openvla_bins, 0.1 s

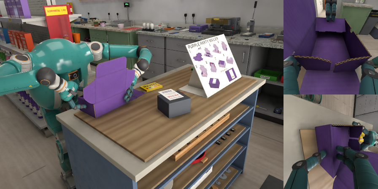R -265 36 1027, 48 46 75, 48 -85 22, 24, tips 0 -21 145, 12 20 147, -12 21 147. L -133 3 1161, -59 74 -32, -69 -27 67, 126, tips 0 82 142, 12 -80 143, -12 -78 144. Base. Camera 513, -5 -91 -41

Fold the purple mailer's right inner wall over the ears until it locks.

128 128 128 128 128 128 16 128 128 128 128 128 128 128 128 128 128 128 128 128 128 128 255 128 128 128 128 128 128 128 128 128 128 128 128
